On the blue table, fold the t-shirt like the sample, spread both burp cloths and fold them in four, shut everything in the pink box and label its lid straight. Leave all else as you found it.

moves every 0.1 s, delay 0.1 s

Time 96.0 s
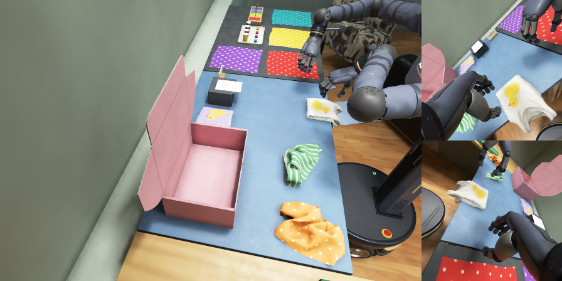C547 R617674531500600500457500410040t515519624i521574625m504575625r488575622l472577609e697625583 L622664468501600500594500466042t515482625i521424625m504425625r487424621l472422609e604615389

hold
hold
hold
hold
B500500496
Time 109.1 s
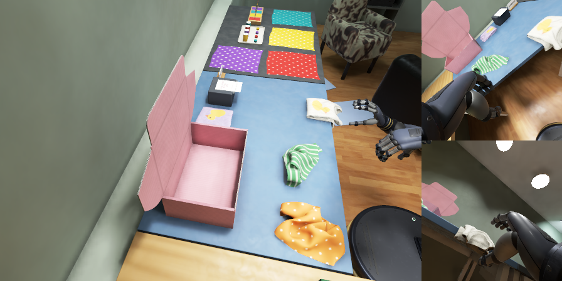C547 R659698471403518517483402503086t515496624i521597625m504597626r488598621l473595607e761686414 L644665387501600500596499470042t515482625i521424625m504425625r487424621l472422609e630615308

R499501500500500501500
R496501500501500502500
R495502501501500502500e496502505
R495502501500500502500e497502507
R494502500500500502500e496502506
R494502500500500502500e495502505
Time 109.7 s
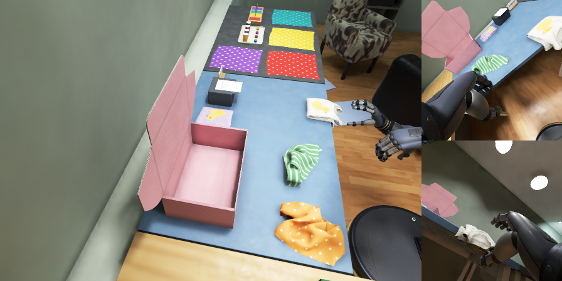C547 R657698471403515517486401502086t515496624i521597625m504597626r488598621l473595607e759686415 L644665387501600500596499470042t515482625i521424625m504425625r487424621l472422609e630615308

R495502501501500502500e495502505
R495502501501500502500e495502505
R494502500500500502500e495502505
R495502500500500502500e495502505
R495501501501500502500e495502505
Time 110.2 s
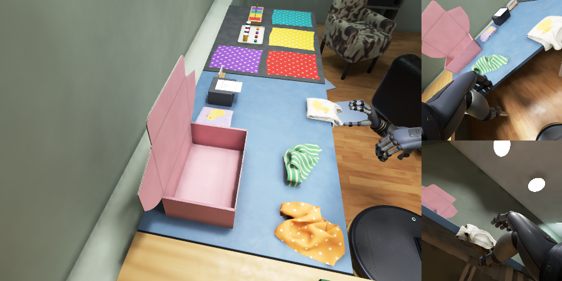C547 R654700471402511517490401502086t515496624i521597625m504597626r488598621l473595607e756688418 L644665387501600500596499470042t515482625i521424625m504425625r487424621l472422609e630615308

R495501501501500502500e495502506
R494501501500500502500e495502506
R494502500500500502500e495502505
R495502500500500502500e495502505
R495501501500500502500e496502505
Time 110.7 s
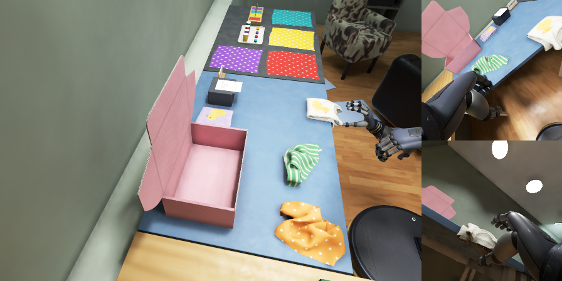C547 R651700472402507517493400501086t515496624i521597625m504597626r488598621l473595607e753689421 L644665387501600500596499470042t515482625i521424625m504425625r487424621l472422609e630615308

R494500501e496501506
R494500501501500501500e496501505
R495500501e495501504
R495500500500500501500e495501502
R494500500
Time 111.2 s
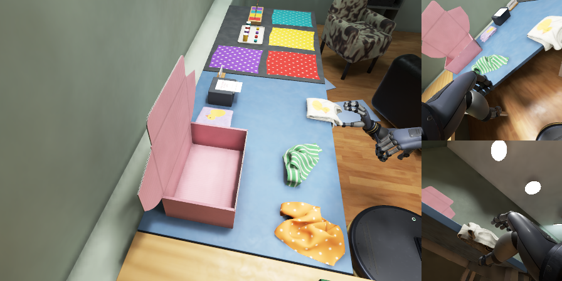C547 R648700472402504517496400500086t515496624i521597625m504597626r488598621l473595607e751689424 L644665387501600500596499470042t515482625i521424625m504425625r487424621l472422609e630615308

R494500501500500501500
R494500501
R495500501
R495500501
R494500501
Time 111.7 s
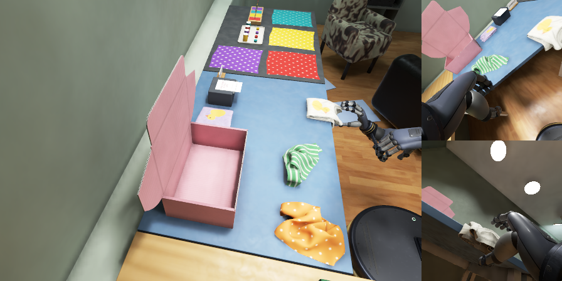C547 R645700473402503517497400500086t515496624i521597625m504597626r488598621l473595607e748690424 L644665387501600500596499470042t515482625i521424625m504425625r487424621l472422609e630615308

R494500501
R495500501500500501500
R495500501
R494500501
R494500501
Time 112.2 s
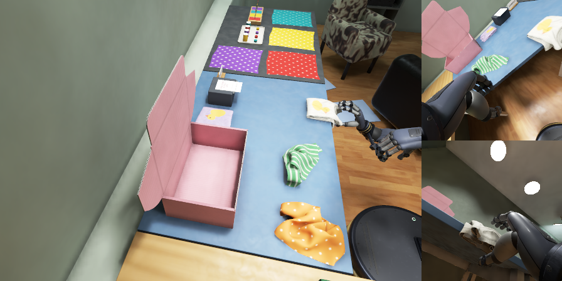C547 R642700473402502517498400500086t515496624i521597625m504597626r488598621l473595607e745691425 L644665387501600500596499470042t515482625i521424625m504425625r487424621l472422609e630615308

R495500501
R495500501
R494500501
R494500501500500501500
R495500501
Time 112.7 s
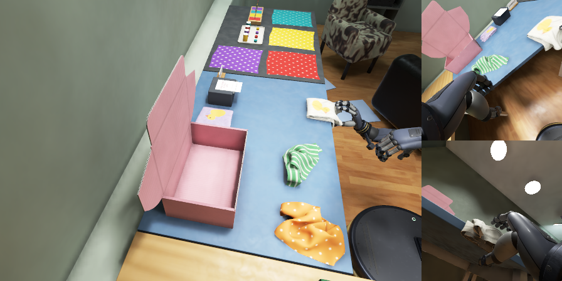C547 R638700474402502517498400500086t515496624i521597625m504597626r488598621l473595607e742691426 L645665387501600500596499470042t515482625i521424625m504425625r487424621l472422609e630615308

R495500501
R494499501
R494499501
R495500501
R495500501
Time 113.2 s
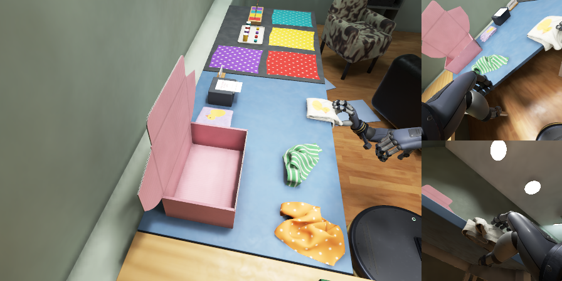C547 R635700474402501517499400500086t515496624i521597625m504597626r488598621l473595607e739691427 L644665387501600500596499470042t515482625i521424625m504425625r487424621l472422609e630615308

R494500501501500501500
R495500501
R497500500
hold
hold
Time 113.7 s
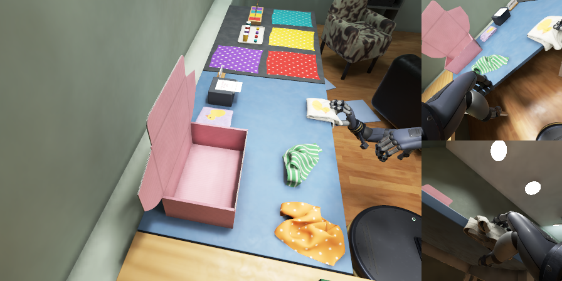C547 R633700475402500517500400499086t515496624i521597625m504597626r488598621l473595607e736691428 L644665387501600500596499470042t515482625i521424625m504425625r487424621l472422609e630615308

R500499500i500499500r500498500l500501500
R498496501t500509500i500491500m500491500r500490500l500490502
R496494501499500500500t500512500i500488500m500489500r500487500l500488502
R497492500t500511500i500489500m500489500r500487500l500491501
R499492500t500510500i500489500m500488500r500488500l500494500
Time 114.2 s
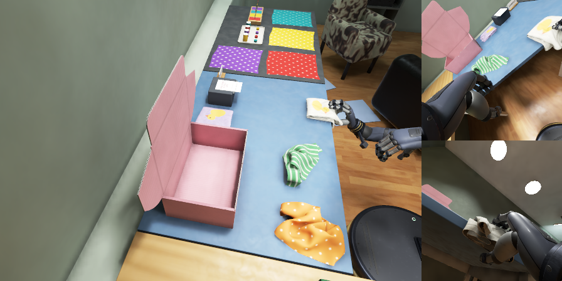C547 R632699475402500517500400500067t515506625i521587625m504588626r488587621l473584609e736691428 L644665387501600500596499470042t515482625i521424625m504425625r487424621l472422609e630615308

R502494500t500510500i500495500m500490500r500495500l500495500
R506496499t500503500i500495500m500495500r500496500
R509497498t500498500i500499500r500497500l500498500
R511496498t501514498i500492499m500496499r500494500l500496500e514499500
R511496498t502530494i499485497m500492498e514499501
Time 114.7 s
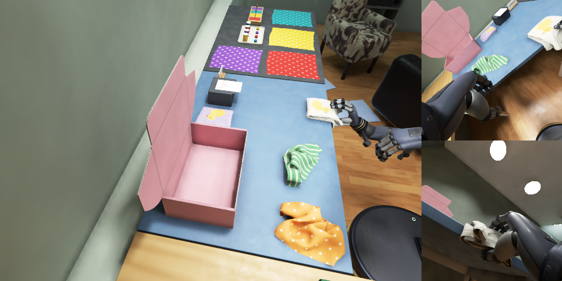C547 R634696474402500517500400500053t515510625i521578626m504578626r488577621l473578609e739691426 L644665387501600500596499470042t515482625i521424625m504425625r487424621l472422609e630615308

R510495498t503537491i499482496m500490497r500496500l500496500
R508494498t502525492i500485497m500489498r500493500l500493500
R506493499t500506499i500493500r500491500l500491500
R503492499t499496503i500496501m500495501r500491500l500491500
R500491500t499494503i500497500r500493500l500493500
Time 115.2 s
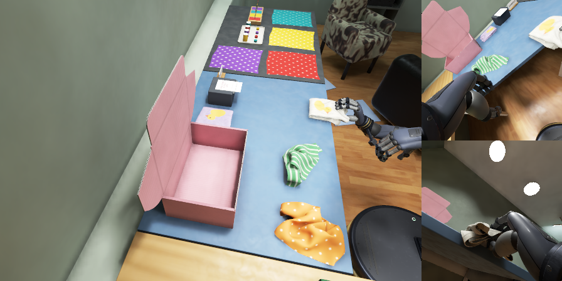C547 R639693474402500517500400500007t517541619i521562624m504565623r488566621l473568609e744691425 L644665387501600500596499470042t515482625i521424625m504425625r487424621l472422609e630615308

R497492501t499494502i500498500m500497501r500494500l500495500
R494495501t499495502l500496500
R494496501t500496502i500500501r500497500
R495497501r500498500l500498500
Rt500498501r500498500l500498500
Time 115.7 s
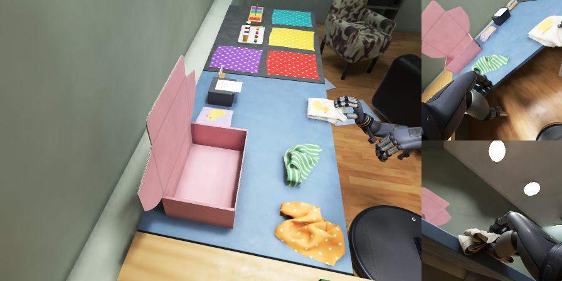C547 R636690474402500517500400500014t515532623i521561625m504561624r488558621l472560609e744691425 L644665387501600500596499470042t515482625i521424625m504425625r487424621l472422609e630615308

R499499500m500499500r500498500l500498500
Rm500499501l500498500
Rr500498500
hold
Rt500501500i500499500m500499500l500499500
Rt501511497i500494499m500496499
R498502499t502524491i500487496m500493497
R497503500t504534483i499481492m501489495r500499500l500499500
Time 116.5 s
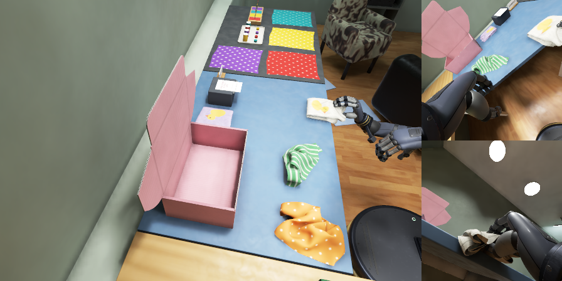C547 R636689474402500517500400500011t516533624i521559625m504559625r488555621l472557609e743691425 L644665387501600500596499470042t515482625i521424625m504425625r487424621l472422609e630615308

R497504500t504531484i499482492r500498500l500498500
Rt504531484
R500501500i500481492m500491496r500498500
Rt504531484m500490496r500497500l500498500
R500500500500500499500t504532483i498480492m500489496
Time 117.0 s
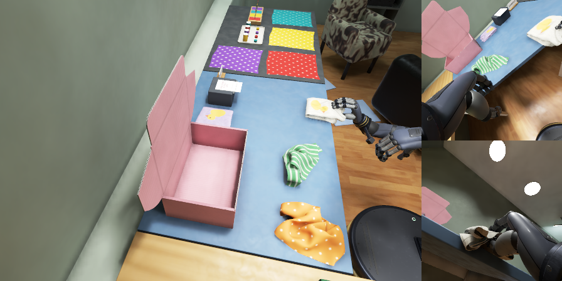C547 R635691474402500517500400500003t516539622i522557625m505557624r488554622l472555609e742691425 L644665387501600500596499470042t515482625i521424625m504425625r487424621l472422609e630615308

Rr500497499
Rt503534482i495480491m500489495r500497499l501498500
Rm500489495r500497499
Ri496479491m501489495
Rr500498500l500499500
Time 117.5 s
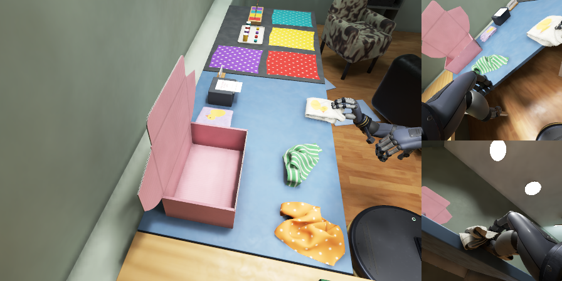C547 R635691474402501517499400500002t516538623i521556625m503555625r487552622l473552609e742691425 L644665387501600500596499470042t515482625i521424625m504425625r487424621l472422609e630615308

Rt504535482i499478490m501489495r500498500
Rm500488495r500497500l500499500
hold
Rt504536481i498478490l500499500
Ri498477490l500499500
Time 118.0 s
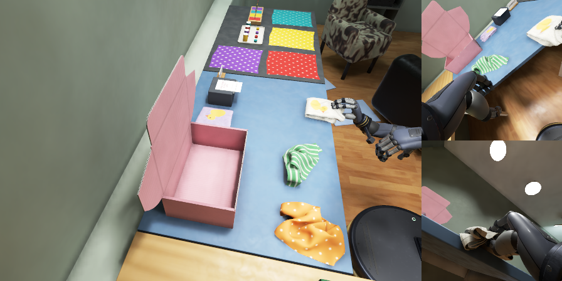C547 R635691474402501517499400500002t516538624i521556626m502554625r487550623l473550609e742691425 L644665387501600500596499470042t515482625i521424625m504425625r487424621l472422609e630615308

Rr501498499l500499500
Rt504537480m502488494r501497499l500499500
Rl500499500
Ri497477489
hold
Rt504538480
hold
Rm503488494
R499493500500498497500
R497482501499496493500e512499505
R495475503499494490500e516498511
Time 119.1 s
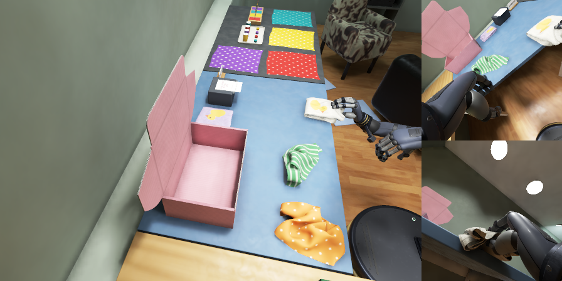C547 R634689474401504515496400500002t517537624i523555626m504554626r487549622l472549609e743691426 L644665387501600500596499470042t515482625i521424625m504425625r487424621l472422609e630615308

R493473503499494489500m500487494e518497521
R491474503499495489500
R488475503499495489500
R486475503499495489500i496476489
R484476503500495489500t503539479
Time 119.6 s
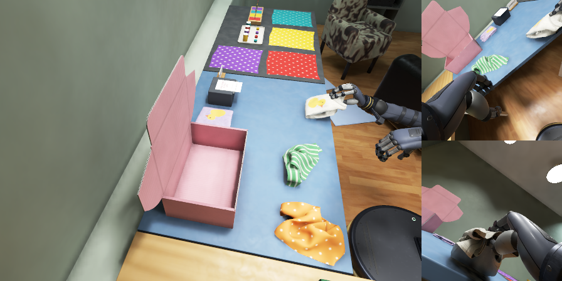C547 R629675475403524505476403501002t517537624i523555626m502553626r488548622l472549609e751689439 L644665387501600500596499470042t515482625i521424625m504425625r487424621l472422609e630615308

R484478503500495489500e502484552
R485479503500495489500m503487494e500478555
R486481503501494490500e499470561
R487484503501492490500e496463563
R488486502501492490500t503540479e493458559
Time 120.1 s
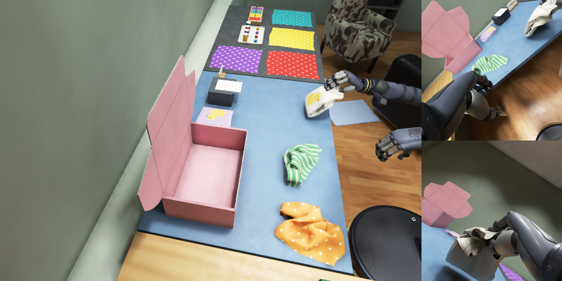C547 R621665477410543495457410496002t518537624i523554626m506553626r488548622l472549609e752678468 L644665387501600500596499470042t515482625i521424625m504425625r487424621l472422609e630615308

R488486501501492491500e490453554
R489486500501492490500e487450548
R490487501502492490500e485450541
R491487500502492490500
R491487499502492490500
